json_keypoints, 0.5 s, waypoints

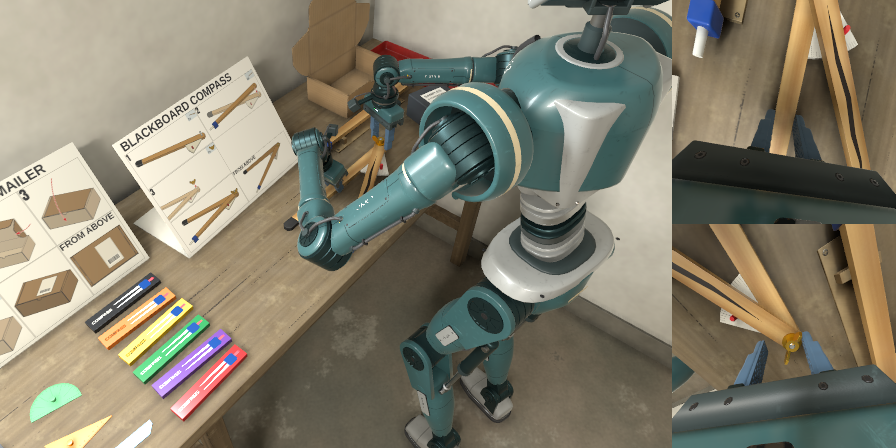R 502 -13 49, -1 -1 -100, 100 -4 -1, 48. L 462 175 19, 11 -41 -90, -97 -24 0, 26. Base. Camera -357 776 976, 54 -40 -74, -59 -80 0
{"right": {"points": [502.9, -12.8, 168.8, 468.0, -12.2, 49.1, 536.0, -14.7, 48.6]}, "left": {"points": [449.3, 224.9, 127.2, 439.7, 169.8, 18.6, 484.2, 180.9, 18.8]}, "base": [0.0, 0.0, 0.000]}

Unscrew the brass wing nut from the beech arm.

{"right": {"points": [461.1, -8.4, 168.8, 426.9, -2.2, 49.0, 493.8, -14.0, 48.5]}, "left": {"points": [448.9, 224.2, 119.6, 450.8, 173.3, 10.5, 470.3, 178.1, 10.4]}, "base": [-0.1, 0.1, 0.000]}
